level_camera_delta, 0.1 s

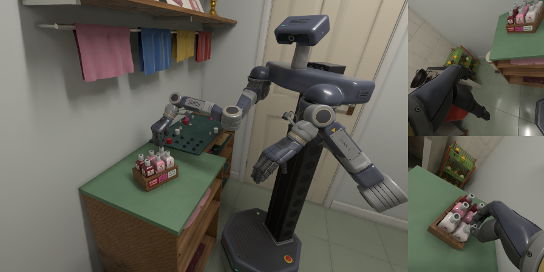R -197 509 903, -7 100 -3, -63 -7 -78, 4, tips 15 37 124, 24 55 125, 6 56 125, -10 43 56, -22 42 51. L 240 414 558, 0 100 0, 96 0 28, 96, tips 15 12 123, 21 -106 124, 4 -106 125, -13 -107 122, -28 -104 102. Base. Camera 678, 2 45 89, 100 -4 0

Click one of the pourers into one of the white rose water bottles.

R501516501501500499496t501512496i499493497m500495498r500500500l500500500 L500500500 B500500500
